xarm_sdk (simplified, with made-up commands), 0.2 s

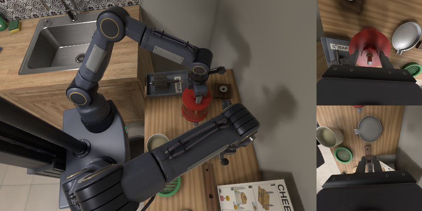R 539 -167 258, 0 0 -100, 99 -17 0, 21. L 546 98 167, 0 0 -100, -10 -99 0, 62. Base. Camera 373 -289 886, -1 46 -89, 97 -20 -11
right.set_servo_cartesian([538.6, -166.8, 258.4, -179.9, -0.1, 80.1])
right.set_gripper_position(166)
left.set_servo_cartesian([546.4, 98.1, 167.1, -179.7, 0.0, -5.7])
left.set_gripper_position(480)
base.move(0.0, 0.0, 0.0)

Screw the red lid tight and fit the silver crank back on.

right.set_servo_cartesian([538.5, -166.6, 258.8, -179.9, -0.1, 80.1])
right.set_gripper_position(0)
left.set_servo_cartesian([546.5, 97.9, 167.0, -179.7, -0.1, 19.3])
